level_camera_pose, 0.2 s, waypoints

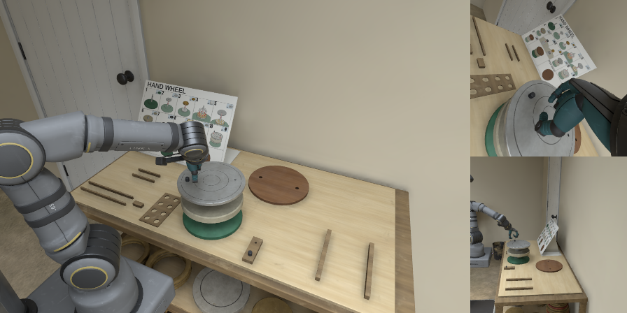R -101 508 670, 3 100 3, -5 -3 100, 14, tips 14 21 91, 14 58 92, 5 36 62. Base. Camera 701, 1 55 84, 100 -2 0
R475627417503600503495497600014t500500500i500500500m500500500 B500500500

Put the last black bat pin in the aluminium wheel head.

R487623407503600502506497600014t500500499i500500499
